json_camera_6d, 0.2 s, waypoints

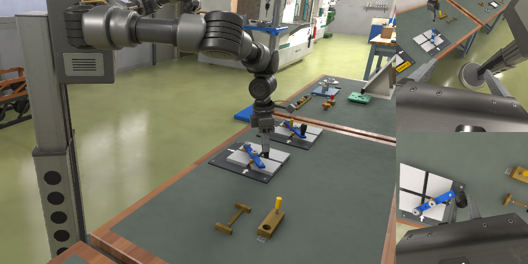R 227 48 1102, 12 92 38, -4 39 -92, 24. L -36 -423 1482, -4 89 -46, -100 -5 -1, 110. Base. Camera 610, 4 -92 -40
{"right": {"position": [0.227, 0.048, 1.102], "rotation": [0.993, -0.094, -0.077, -0.035, 0.388, -0.921], "gripper": 0.024}, "left": {"position": [-0.036, -0.423, 1.482], "rotation": [0.034, -0.463, -0.886, -0.999, -0.050, -0.012], "gripper": 0.110}, "base": [0.000, 0.000, 0.000]}

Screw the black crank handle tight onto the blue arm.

{"right": {"position": [0.229, 0.047, 1.135], "rotation": [0.995, -0.053, 0.083, 0.097, 0.387, -0.917], "gripper": 0.018}, "left": {"position": [-0.036, -0.423, 1.483], "rotation": [0.034, -0.463, -0.886, -0.999, -0.050, -0.012], "gripper": 0.110}, "base": [0.000, 0.000, 0.001]}
